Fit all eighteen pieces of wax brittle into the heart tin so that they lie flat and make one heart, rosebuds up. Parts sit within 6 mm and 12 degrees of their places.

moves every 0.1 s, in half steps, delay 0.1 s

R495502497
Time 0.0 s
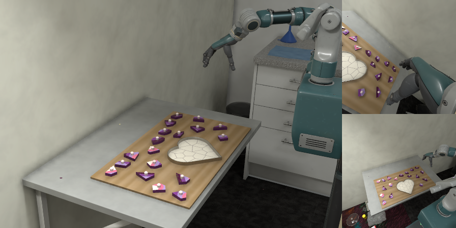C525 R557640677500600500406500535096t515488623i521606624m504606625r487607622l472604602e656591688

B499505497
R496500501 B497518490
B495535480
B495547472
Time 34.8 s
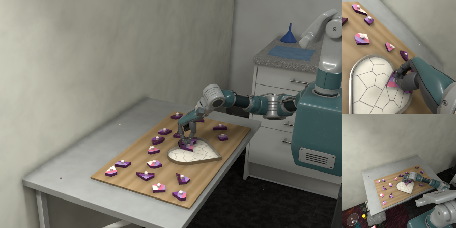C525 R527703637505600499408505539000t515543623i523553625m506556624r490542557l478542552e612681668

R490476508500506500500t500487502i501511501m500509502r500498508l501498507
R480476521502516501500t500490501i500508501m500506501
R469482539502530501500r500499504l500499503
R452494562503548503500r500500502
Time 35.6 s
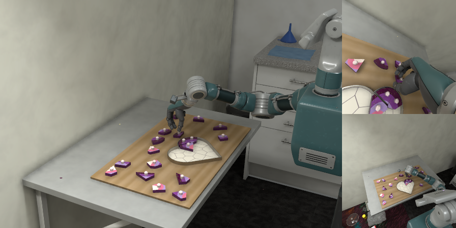C525 R512698659502600499445502583020t515530624i524565626m507564625r490540566l478539559e596678662

R442530576505560503500
R456534554503544503500e478492488
R472528536501528502500
R483516518501514502500
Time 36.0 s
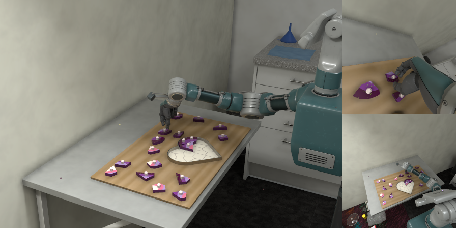C525 R503703671500600500475500597020t515530624i524565626m507564625r490540566l478539559e587676656

hold
hold
R494504500
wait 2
R494506500
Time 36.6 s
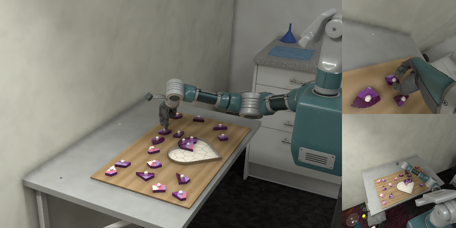C525 R503704672500600501477499597020t515530624i524565626m507564625r490540566l478539559e586676656

R494514500
R494522500
R494524500498502499500
R494520500t500502500i500496500m500497500
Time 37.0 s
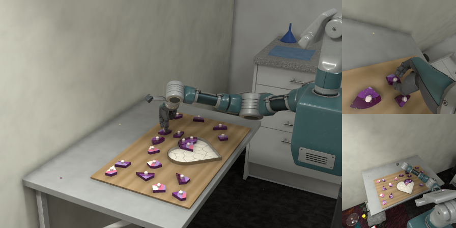C525 R503706672500600501477499597020t515530624i524565626m507564625r490540566l478539559e586677655

R494516500t500504500i500494500m500495500
R496512501t500504500i500494500m500495500
Rt500499500i500499499m500495500
Rm500495500
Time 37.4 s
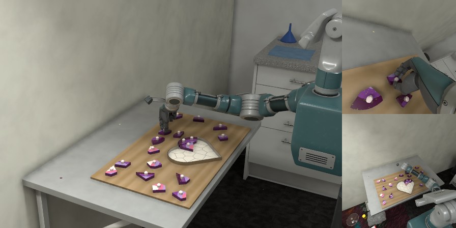C525 R503707672499600500477499597015t515531624i524562626m507559625r490540566l478539559e587677655

R494510500m500495500
Rm500496500
Rm500496500
Rt500503500m500501500
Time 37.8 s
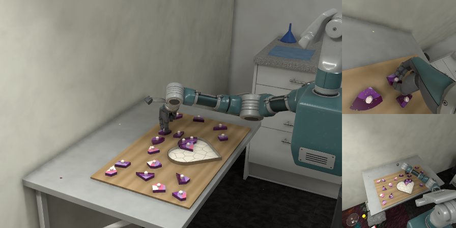C525 R503708672499600501478499597013t515529624i524561625m507553625r490540566l478539559e587678655

Rt500507498i499498499m500499499r500500498l501501499
Rt501510498i499496499m499498499r500500497l501500497
Rl501500497
Rr500500497l501500497
Rm500498499r500500497l501500497
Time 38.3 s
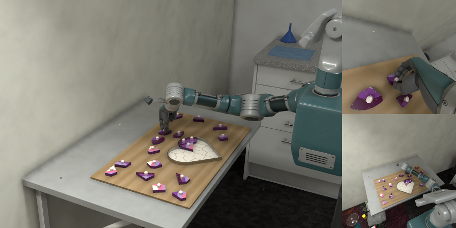C525 R503708672499600501477499597012t515530624i523562625m506553624r490540563l479539556e587678655

R494504500
R494496500r500500497l500500498
R494486500500498500500
R494472498500496500500t501505498i500497499m500499500r500501498l500501498
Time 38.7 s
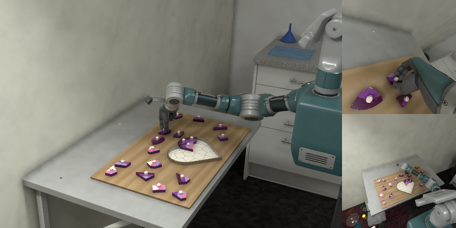C525 R503706672499600500477499597011t515531624i524562626m506553624r490540559l479539554e586677655

R497466495500490500500l500501499
R499468489500478500500r500502499
R500476484500462500500l500501500
R504488476500444500500t500501500r499501500l500501501
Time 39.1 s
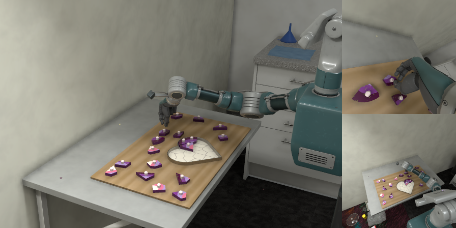C525 R503700669499600501463499593005t516535623i524559625m506552624r490542558l479540553e589676658

R506496471500432500500t499497502i500500501m500500501r500499508l500499507e572500548
R505502472500440500500t499500502i500498501m500498501
R500502484500466500500t499502501i500497501r500499506
Rt500505500i500495500
